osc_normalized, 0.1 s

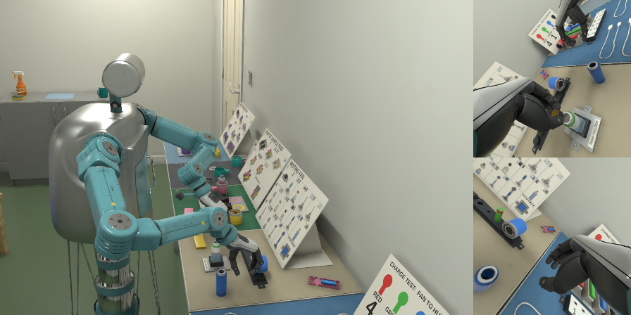R 482 -301 133, 0 0 -100, 97 26 0, 28, tips 16 25 124, 24 68 125, 6 68 125. L 388 -67 139, 0 0 -100, -94 33 0, 13, tips 15 -32 125, 24 -59 126, 7 -61 125. Base. Camera 440 -1494 920, 1 94 -34, 100 0 2

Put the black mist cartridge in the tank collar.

[0.000, 0.000, 0.000, 0.000, 0.000, 0.000, 0.41, 0.000, 0.000, 0.000, 0.000, 0.000, 0.000, 0.000, 0.000, 0.000, 0.000, -0.005, -0.022, 0.000, 0.000, 0.000, 1.00, 0.000, 0.000, 0.000, 0.000, 0.000, 0.000, 0.000, 0.000, 0.000, 0.000, 0.000, 0.000]
